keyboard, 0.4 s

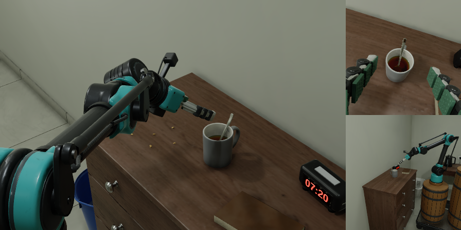R 30 773 1101, 55 65 53, 69 0 -73, 80. Camera 988, -2 58 81, 100 3 0

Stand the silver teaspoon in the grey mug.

> a3 r8 s3
